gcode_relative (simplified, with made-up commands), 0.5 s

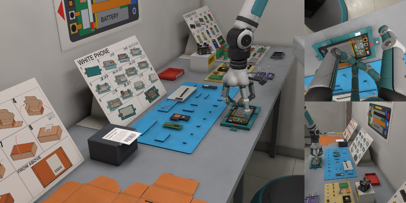R 413 206 60, 0 0 -100, 100 0 0, 7, tips 0 -12 132, 90 -29 145, 7 9 132, -7 9 133, -102 -34 138. Base. Camera 519 1361 576, 16 -90 -39, -99 -15 -6

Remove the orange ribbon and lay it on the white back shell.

G91 G1 X98.6 Y-73.4 Z-0.3 A-1.6 B0.1 C0.5 S0.0
M100 (thumb) 0.0 -1.0 1.0
M100 (index) -1.1 -0.1 1.1
M100 (middle) 1.2 1.2 1.7
M100 (ring) -0.4 1.2 1.5
